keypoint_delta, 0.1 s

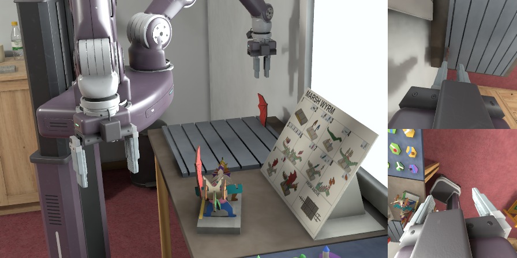R -181 431 932, 0 100 0, -85 0 -53, 94. L 227 509 1907, 0 100 -1, -98 0 -18, 26. Base. Camera 719, -1 35 94, 100 4 0

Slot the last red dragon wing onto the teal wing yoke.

R500500501501500499501500499 L509543525501501502501500503 B500500500
